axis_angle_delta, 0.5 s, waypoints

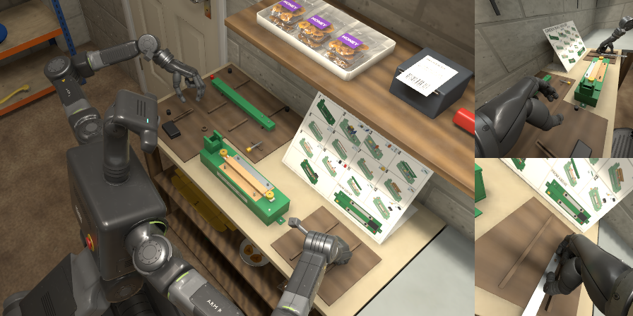R 503 -361 805, -12 -2 -99, 98 18 -12, 27, tips 17 18 106, 16 76 107, 6 44 74, -10 40 66, -22 39 59. L 418 309 948, -12 -51 -85, -85 49 -18, 35, tips 15 -22 124, 23 -72 125, 6 -72 125, -10 -40 66, -22 -39 59. Base. Camera -15 -746 2000, 32 55 -77, 86 -51 0

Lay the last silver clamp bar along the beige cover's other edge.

right position: -0.3 -0.5 0.0; rotation: 0.00 0.00 1.00 6.9; gripper: 2.6; thumb: 0.0 0.0 0.0; index: 0.0 0.0 0.0; middle: 0.0 0.0 0.0; ring: 0.0 0.0 0.0; little: 0.0 0.0 0.0
left position: 0.0 0.0 0.0; rotation: 0.89 -0.34 -0.29 0.7; thumb: 0.0 0.0 0.0; index: 0.0 0.0 0.0; middle: 0.0 0.0 0.0; ring: 0.0 0.0 0.0; little: 0.0 0.0 0.0
base: 0.0 0.0 0.0
